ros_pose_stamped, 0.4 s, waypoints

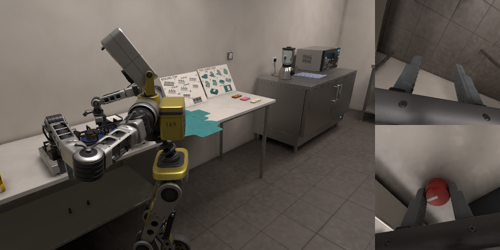R 465 -428 23, 0 -1 -100, 33 -94 1, 35. L 331 301 162, 0 0 -100, -82 57 0, 50. Base. Camera -182 1157 702, 4 -93 -37, -100 -3 -3
right_pose: {position: {x: 0.4648, y: -0.4285, z: 0.0226}, orientation: {x: 0.986, y: 0.167, z: -0.002, w: 0.003}}
right_gripper: {position: 0.0346}
left_pose: {position: {x: 0.3310, y: 0.3008, z: 0.1619}, orientation: {x: -0.465, y: 0.885, z: 0.001, w: 0.001}}
left_gripper: {position: 0.0500}
base: {forward: 0.0000, left: 0.0000, turn_left: 0.000}

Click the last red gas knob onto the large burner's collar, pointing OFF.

right_pose: {position: {x: 0.4566, y: -0.4048, z: 0.0928}, orientation: {x: 0.956, y: 0.295, z: 0.001, w: 0.000}}
right_gripper: {position: 0.0000}
left_pose: {position: {x: 0.3309, y: 0.3009, z: 0.1619}, orientation: {x: -0.465, y: 0.885, z: 0.001, w: 0.001}}
base: {forward: -0.0001, left: 0.0000, turn_left: 0.000}
